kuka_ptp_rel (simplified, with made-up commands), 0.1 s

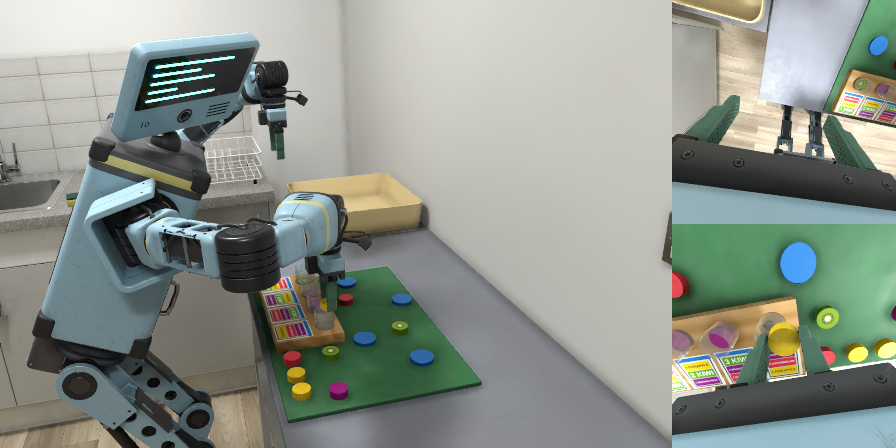R joints 132 63 -106 124 95 -85 57, 414 -288 105, 0 -1 -100, 5 -100 0, 34. L joints 145 47 -82 111 -60 109 -110, 397 216 327, 0 0 -100, 0 -100 0, 100. Torso joints 415. Base. Camera 170 -1415 717, 22 91 -35, 97 -25 -4

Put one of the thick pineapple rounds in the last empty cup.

R: PTP_REL {A1 -0.54, A2 -0.37, A3 -0.13, A4 0.44, A5 -0.56, A6 0.50, A7 0.84}
R: GRIP(33.5)
L: PTP_REL {A1 0.03, A2 -0.05, A3 0.01, A4 0.02, A5 0.03, A6 0.00, A7 0.07}
